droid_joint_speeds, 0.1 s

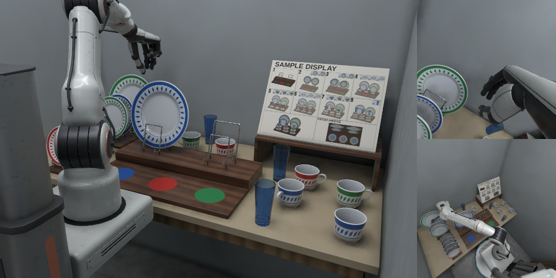R joints -28 18 83 -50 43 40, 746 287 1104, 25 -1 -97, 97 0 25, 26, tips 21 43 176, 34 90 178, 9 90 177, -14 57 94, -31 55 85. Torso joints 454. Base. Camera -561 -622 1367, 85 40 -35, 43 -90 1

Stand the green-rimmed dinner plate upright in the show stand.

[-0.18, 0.61, -0.73, -0.27, 0.19, 0.16, 0.81, 0.000, 0.000, 0.000, 0.000, 0.000, 0.000, 0.000, 0.000, 0.000, 0.000, 0.000, 0.000, 0.000, 0.000, 0.000, 0.000, 0.000, 0.000, 0.00]
